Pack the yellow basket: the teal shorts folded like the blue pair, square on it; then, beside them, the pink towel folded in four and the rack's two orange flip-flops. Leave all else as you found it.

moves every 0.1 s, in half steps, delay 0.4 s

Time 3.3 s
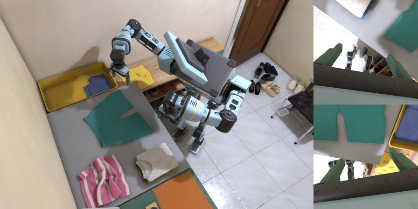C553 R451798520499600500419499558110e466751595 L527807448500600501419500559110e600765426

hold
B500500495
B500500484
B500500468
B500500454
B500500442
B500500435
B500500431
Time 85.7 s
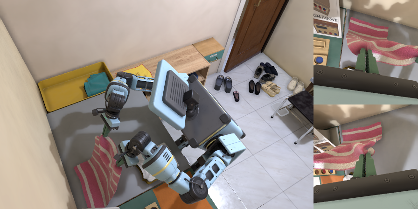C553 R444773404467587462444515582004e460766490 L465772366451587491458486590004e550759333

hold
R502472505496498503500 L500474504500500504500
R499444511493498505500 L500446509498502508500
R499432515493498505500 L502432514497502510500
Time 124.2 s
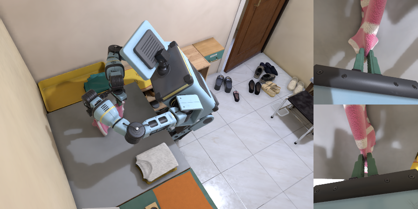C553 R450813484497600497428500570009e439775559 L421814455504600504572500431010e482778411

R461496527503470504500 L497494505503472504500
R460496525503472504500e499488529 L499494506503472504500
R460494525504472506500e502476526 L498496508504472505500
R460494522502470505500e501486525 L498496508504472506500
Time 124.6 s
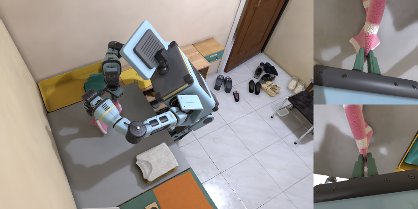C553 R441812490495600500415496553008e438772564 L420812456499600507585504448010e483775410

R460496522503470504500e499496524 L497496510502470505500
R458496521503472504500 L496496512502470505500
R459494519502472505500 L498494513502472505500
R460496518502470505500 L500494513502472505500
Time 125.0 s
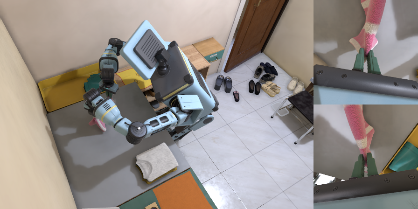C553 R434811495492600500407492535008e438770570 L420811457495599509593508465010e484775409

R460494518502470505500 L499494515502472505500
R460496518501472507500 L498496517501472507500
R457498518500472509500 L498498517501472507500e500488504
R458500517499470506500 L499500520499470506500
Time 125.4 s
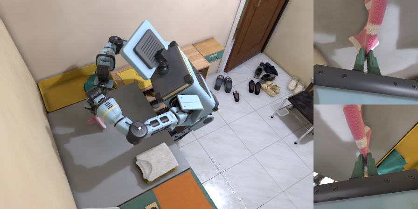C553 R424810500488599499401488511008e437770575 L419810460489599508599512489009e484774409

R459500515499470506500 L498500521498470508500
R459500515500472509500 L498500521500472509500
R459500515500472509500 L497500523500472509500
R460500513498470508500e500504522 L499500524498472508500
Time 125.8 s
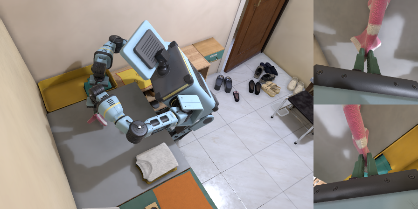C553 R414809504483598497402483489008e437771579 L419810464482598506598517511009e484773409

R461502511496470507500e501500521 L498500526496472507500
R459502510496472507500e500504518 L497500528496472507500
R460500509496472507500e497516514 L495502527496470507500
R461498507496472507500e496522512 L494498529498470508500
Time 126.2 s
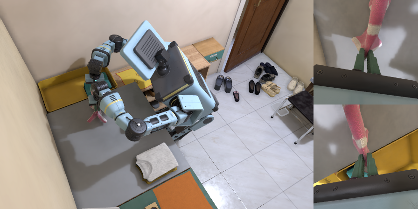C553 R405809507479597492408477469008e436773583 L418810469476597500592523531009e483771412

R462502508496472507500 L496500529496472507500
R462500508496470507500 L496500529496472507500
R466498505496472507500 L494498529496474507500
R479500503497484505500 L495500518498484504500
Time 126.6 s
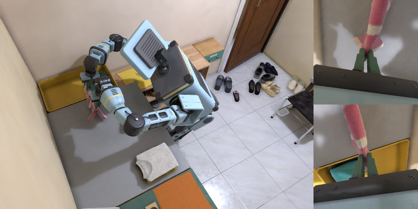C553 R398809509476596485417472452008e436775587 L418810474472596493583528548009e481768417

hold
L501500498500498500500
hold
R500500500500498500500
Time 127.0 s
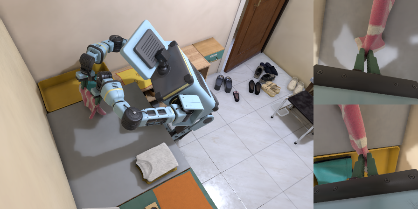C553 R389809510475594477431466436008e436778589 L417810481469594484569534564008e477766425

hold
R500500500
hold
B501499497
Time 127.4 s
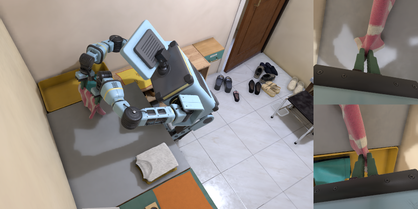C553 R389809510475594477432466436008e436779589 L417810481469594483568534565008e477766427

B505497485
R499500502 B513494467
B519491452
B523489443
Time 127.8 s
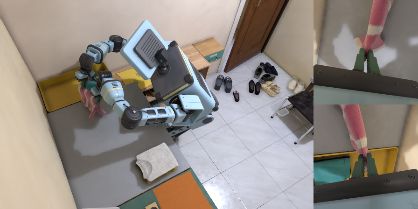C553 R389809510475594476432466435008e436779589 L417810481469594483568534565008e477766427

B523488442
B520490449
R502498501500502500500 B514493464
B506497483
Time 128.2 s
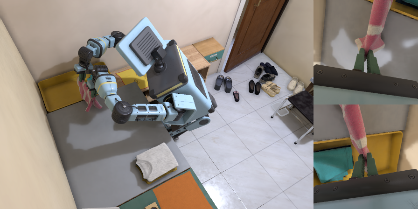C553 R381809530472594479425466443008e437779600 L406810498468594487575534557008e463766435

hold
hold
hold
hold
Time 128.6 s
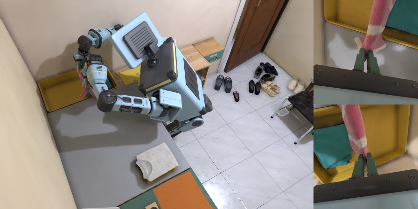C553 R375809556470594483418466454008e440779620 L395810521466594491582534546008e441766452

hold
R500500500
hold
hold
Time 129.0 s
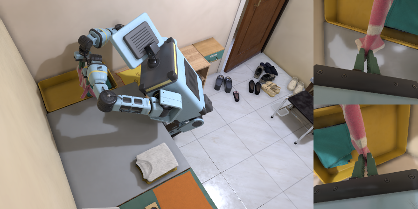C553 R376809555470594483418466454008e441778620 L396810520466594491582534547008e441766453

hold
hold
hold
hold
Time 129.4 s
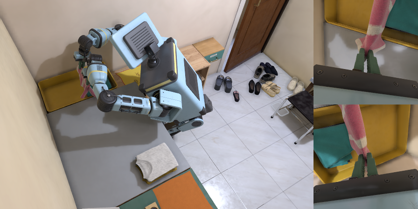C553 R376809555470594483418466454008e441779620 L396810520466594491582534547008e441766453

hold
hold
hold
hold
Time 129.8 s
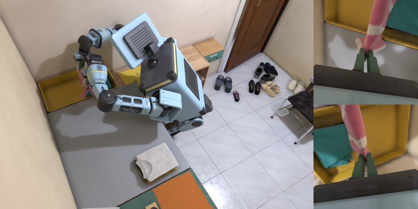C553 R376809555470594483418466454008e441779620 L396810520466594491582534547008e441766453

hold
hold
R472502502497500505500 L473502500495500504500
R445502501495500511500 L444502500491500509500
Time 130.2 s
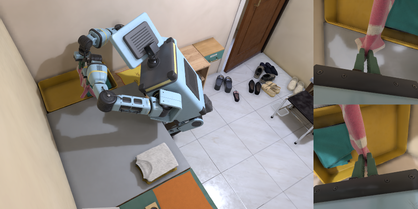C553 R376809555470594483418466454008e441779620 L396810520466594491582534547008e441766453

R432504501491502513500 L432504501489498512500
R432504501491502513500 L434502502489498512500
R434502502493500514500 L436502501489500512500
R435502500493500514500 L435502500489500512500e497500546
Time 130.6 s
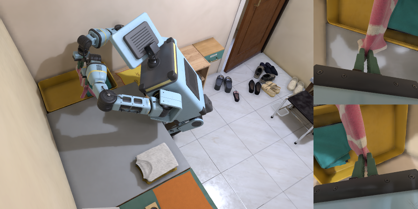C553 R374809555469593483419464454008e440779620 L394810520465593490581536546008e441766454

R436502503493500514500 L433504500489498512500
R436504501492500516500 L435502500488498514500
R443510493492502516500 L443510493488500514500
R449518485492502516500e494512477 L449518485490500515500
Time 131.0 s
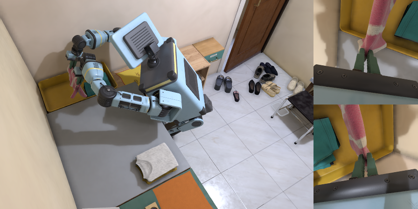C553 R357810556459588477423453457008e438781615 L378811521457588482577547543008e439767462

R454522481492500516500 L454522481490498515500
R454522484491500518500 L454522481490498515500
R454524484491500518500 L453524483489500517500
R453522483492500516500 L454522481489500517500
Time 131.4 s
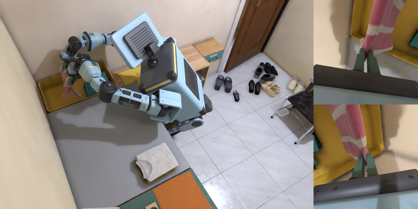C553 R344812555451582472428443460008e436784608 L364813520449582474572557540008e439769472

R454522481492500516500 L455522482490498515500
R458520481492500516500 L458520481491498513500
R473512491 L474514489493500510500
R490504497498502504500
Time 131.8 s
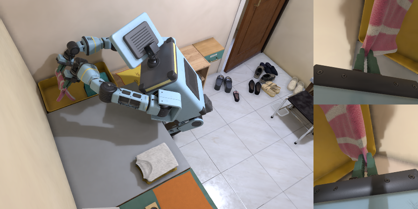C553 R334817551441574467436432464008e435788603 L354818516441574468564568536008e438774475

R500496500
hold
hold
hold
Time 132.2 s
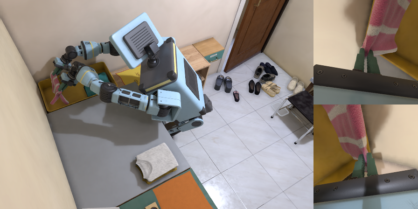C553 R327821548436567464441426467008e434792594 L347821513435567464558574533008e438779479

hold
hold
R499500502499500502500
hold
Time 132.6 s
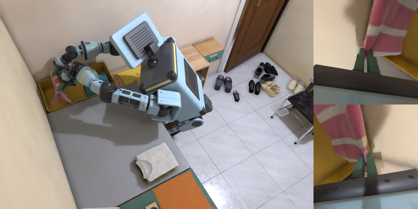C553 R327821548435567464441426467008e434792595 L347821513435567464558574533008e438779478

R500500500
hold
hold
hold
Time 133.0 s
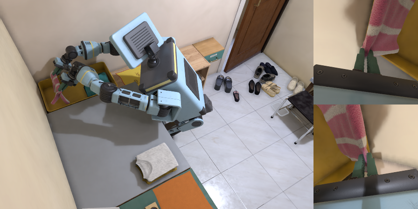C553 R327821548435567464442426467008e434792595 L347821513435567464558574533008e438779478

hold
hold
hold
hold
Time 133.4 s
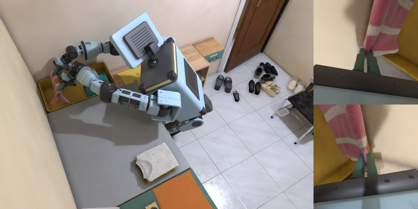C553 R327821548435567464442426467008e434792595 L347821513435567464558574533008e438779478

hold
hold
hold
hold
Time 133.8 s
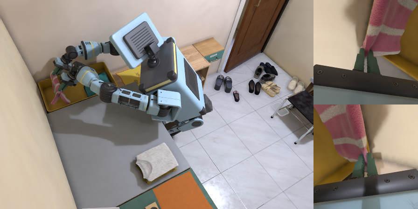C553 R327820548435567464442426467008e434792595 L347821513435567464558574533008e438779478

hold
hold
hold
hold
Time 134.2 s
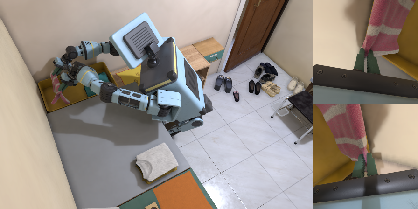C553 R327820548435567464442426467008e434792595 L347821513435567464558574533008e438779478

hold
hold
hold
hold
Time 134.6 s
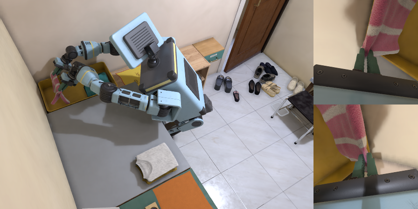C553 R327821548435567464442426467008e434792595 L347821513435567464558574533008e438779478

hold
hold
hold
hold
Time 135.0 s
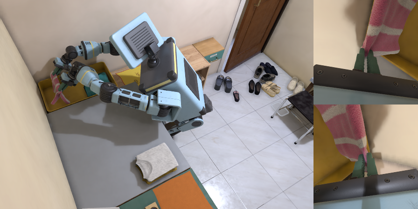C553 R327821548435567464442426467008e434792595 L347821513435567464558574533008e438779478

hold
R493510496497500505500 L493510496497500505500
R486522493495500511500 L486522493493500510500
R481528493494500512500 L484528492492500512500
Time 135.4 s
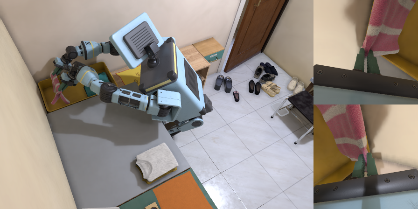C553 R327821548435567464442426467008e434792595 L347821513435567464558574533008e438779478

R483526494491500513500 L483524494494500512500
R484524492491500513500 L484524492494500512500
R484526492494500512500 L484524492494500512500e499516511
R485526490494500512500 L485526490493498514500e501518512
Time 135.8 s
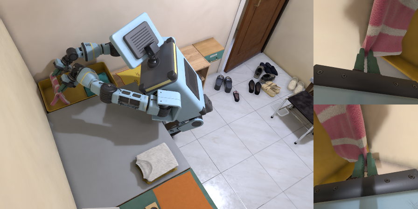C553 R325824547432563462445422469008e434794595 L345824512432563462555578530008e438781479

R486526493494500512500 L486526493494500512500e499522511
R490530497495500509500 L493528496495500506500
R496528498497500505500 L496528498495500504500
R501530498 L500532500498500504500
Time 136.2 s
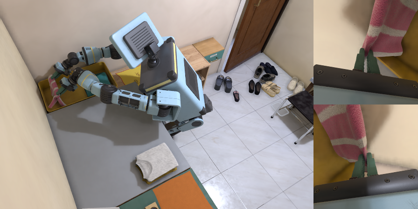C553 R322829546427554459453416473008e435800593 L342830510427554459547584527008e437785480

R502530501499500502500 L502530501
R511526505501500498500 L511526505501500498500
R520522513503500495500 L523522512503500495500
R525518517504500493500e503502551 L529518515504500493500
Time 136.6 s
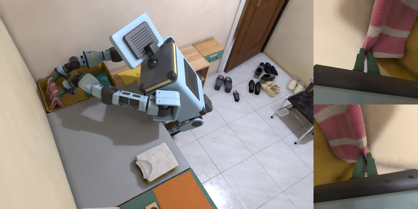C553 R320836545424549457457413476008e435805591 L340836509424549457543587524008e438790483

R529520517505500491500e504500549 L526518515505500491500
R528518516505500491500 L526518515505500491500
R527518518505500491500 L528518516505500491500
R529520517505500489500 L528520516507500490500
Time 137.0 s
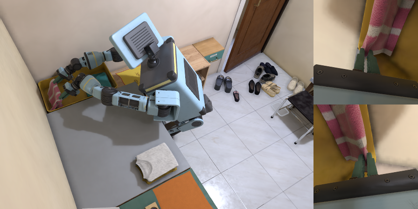C553 R323841546425551458455414475008e436808595 L344842511425551458545586525008e437792482

R529520517509500487500 L529520515509498487500
R529520517510500485500 L530520515508498484500
R529518517508500484500 L529520517508500484500e501492498
R529518517508500484500 L529520517507500486500e500494500
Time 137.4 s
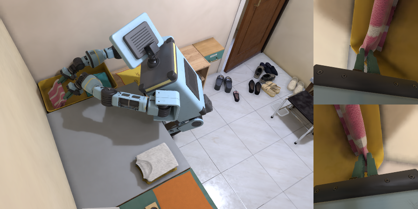C553 R328844550428557460451418472008e437809605 L349845514428557460550582528008e437792481

R528516516507500486500 L528516516507500486500
R517512511505500491500 L518512509
L505504503502500496500
R500500500
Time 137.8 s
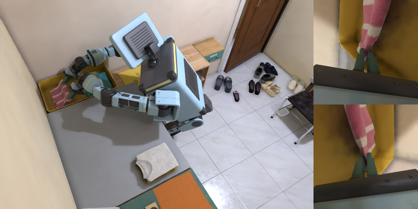C553 R336849554435567464441426467007e438808610 L356850518436567464559574533008e437791480

L500500500
hold
hold
R509508505505500494500 L509508505503500495500
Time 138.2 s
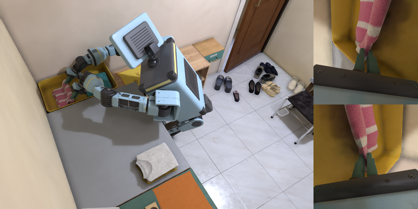C553 R339851555439571465438430465007e439808613 L359852520440572465563570535008e437792479

R519516512508500488500 L518514509508500488500
R522518514507500486500 L520518513509500487500
R520518513507500486500 L520520513507500486500
R520518513507500486500 L522520514507500486500
R520518513508500484500 L521518511509500487500
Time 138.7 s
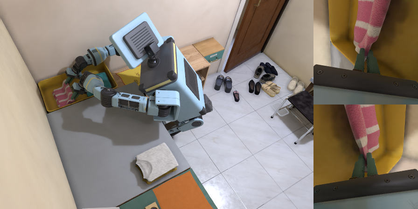C553 R340852556441574467436433464007e439808613 L360853521442574467564567536008e437792479

R519520512510500485500 L520520510507500486500
R518522509510500485500 L516522508508500484500
R516524508508500484500 L516524508510500485500
R516522508508500484500 L516524508509500487500
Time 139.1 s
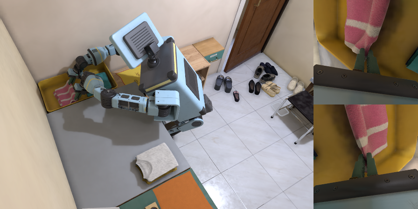C553 R345856559449581471429442460007e439807614 L365857523449581471571558540008e437793478

R516522508510500485500 L516522508507500486500
R515522510509500487500 L514522507507500486500
R510514507505500491500 L508514506505500489500
L504504502502500496500
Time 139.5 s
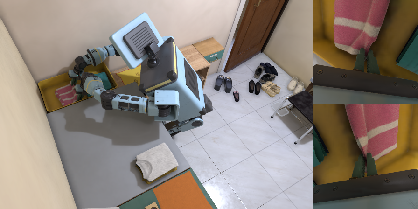C553 R348861561459588476423453457007e438807611 L369862525459588477577547544008e437796478

hold
hold
R500504500501500498516 L500504500500500500516
hold
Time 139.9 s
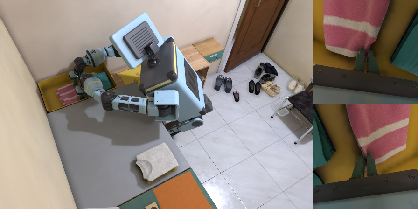C553 R351864562465592480420460455008e438807609 L371865527466592481580539545008e437799478

R500504500 L500502500
hold
hold
hold
